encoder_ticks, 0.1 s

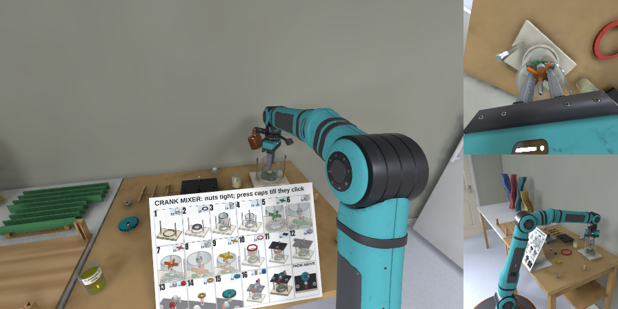R joints -10 15 88 0 78 -51, 790 132 902, -1 0 -100, -88 48 1, 26. Base. Camera -66 252 1393, 88 6 -47, 7 -100 -1
1931,2214,3049,2048,2931,1464,26,0,0,2048

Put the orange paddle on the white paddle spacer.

1931,2217,3071,2048,2904,1464,16,0,0,2048
